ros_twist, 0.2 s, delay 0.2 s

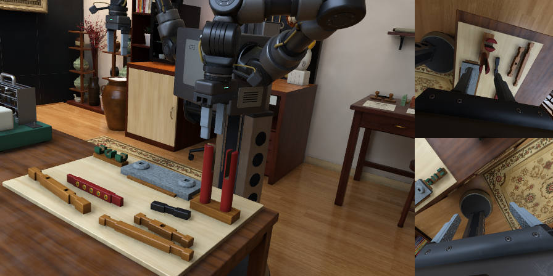R 358 -219 1096, 1 0 -100, -1 -100 0, 110. L 405 424 977, 0 0 -100, 95 32 0, 48. Camera 922 1043 1209, -60 -74 -30, -79 61 9

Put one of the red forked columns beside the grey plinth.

right_twist: {linear: {x: 0.000, y: 0.000, z: 0.000}, angular: {x: 0.00, y: 0.00, z: 0.00}}
right_gripper: {position: 0.110}
left_twist: {linear: {x: 0.001, y: 0.001, z: -0.067}, angular: {x: 0.00, y: 0.00, z: 0.00}}
left_gripper: {position: 0.048}
